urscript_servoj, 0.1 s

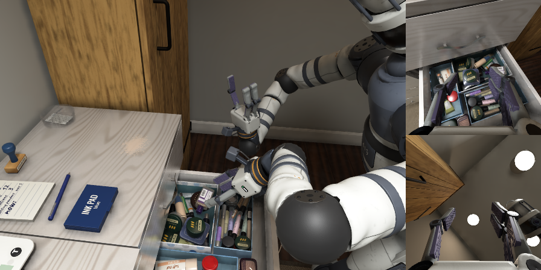R joints 75 39 83 92 63 -108 159, 400 -163 399, 21 8 98, -64 77 7, 74. L joints 121 36 62 133 30 69 98, 438 74 213, 64 -20 -74, -31 -95 -1, 66. Torso joints 356. Camera 409 630 812, 10 -80 -60, -99 -12 1
servoj([1.3154, 0.6742, 1.4524, 1.6116, 1.0954, -1.8918, 2.7686]) # right
rq_move(98) # right
servoj([2.1122, 0.6231, 1.0755, 2.3236, 0.5190, 1.2040, 1.7088]) # left
rq_move(116) # left
set_torso([0.356])

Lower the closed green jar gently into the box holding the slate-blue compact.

halt
